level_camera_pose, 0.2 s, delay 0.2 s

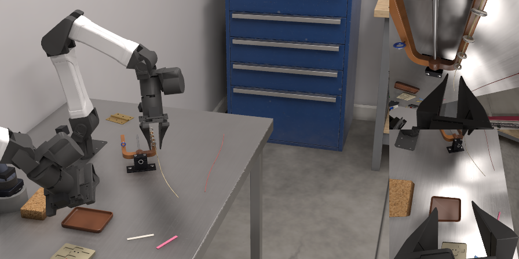R -306 798 1364, 35 77 54, 93 -35 -10, 75. L -149 855 1660, 6 92 -40, 98 1 17, 26. Camera 914, -2 44 90, 100 4 0
R424699591535577554593465490075 L463714665506592460598501517026

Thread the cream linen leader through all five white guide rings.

L465718659503598482598501522026
